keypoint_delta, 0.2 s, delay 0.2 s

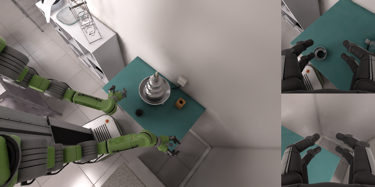R 188 957 -5, 80 57 -19, -23 0 -97, 36, tips 19 -26 146, 18 26 146, -18 26 147, -18 -26 147. L -205 949 391, 6 71 70, 100 -1 -7, 67, tips 18 41 147, 18 -42 147, -18 -42 146, -18 42 147. Base. Camera 1065, -4 93 36, 100 4 0

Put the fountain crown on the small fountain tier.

R500500500501500504499500496t500500500i500500500m500500500r500500500 L474530509495500506486498498t500500500i500499500m500500500r500500500 B500500500
